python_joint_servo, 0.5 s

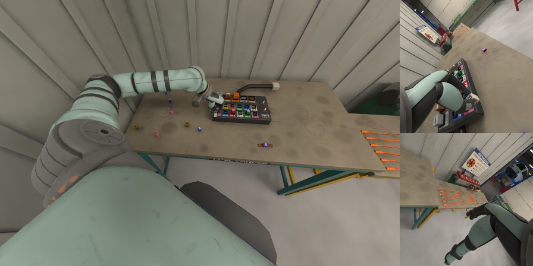R joints 110 122 -88 121 -121 93 -161, 357 -472 377, 0 0 -100, 91 -42 0, 81, tips 13 -10 103, 18 89 104, 3 90 105. L joints 40 69 -45 110 93 -60 13, 455 233 109, -1 0 -100, -67 74 1, 2, tips 13 -27 104, 14 -47 105, 6 -37 53. Torso joints 337. Base. Camera 72 41 575, 44 33 -83, 57 -82 -2
right.servo_j([1.927, 2.136, -1.528, 2.111, -2.121, 1.624, -2.808])
right.gripper.move(0.081)
right.move_thumb(0.013, -0.010, 0.103)
right.move_index(0.018, 0.089, 0.104)
right.move_middle(0.003, 0.090, 0.105)
left.servo_j([0.699, 1.208, -0.778, 1.927, 1.623, -1.040, 0.219])
left.gripper.move(0.002)
left.move_thumb(0.013, -0.027, 0.104)
left.move_index(0.014, -0.047, 0.105)
left.move_middle(0.006, -0.037, 0.053)
torso.move(0.337)
base.move(0.000, 0.000, 0.000)

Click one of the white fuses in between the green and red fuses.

right.servo_j([1.927, 2.137, -1.528, 2.112, -2.120, 1.624, -2.808])
left.servo_j([0.776, 1.089, -0.828, 1.933, 1.282, -1.183, 0.847])
left.gripper.move(0.000)
left.move_thumb(0.014, -0.040, 0.100)
left.move_index(0.016, -0.036, 0.100)
